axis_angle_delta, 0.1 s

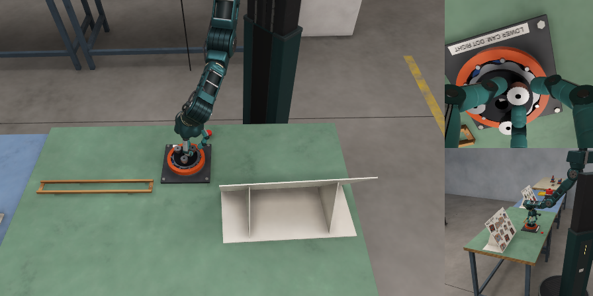R 455 178 879, -1 1 -100, -4 100 1, 31, tips 0 -24 152, 21 12 152, -21 12 152. Base. Camera 882 886 1859, -40 -50 -77, -75 66 -4

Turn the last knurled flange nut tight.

position: 0.0 0.0 -0.1; rotation: 0.00 -0.02 1.00 29.0; thumb: 0.0 0.0 0.0; index: 0.0 0.0 0.0; middle: 0.0 -0.1 0.0
base: 0.0 0.0 0.0
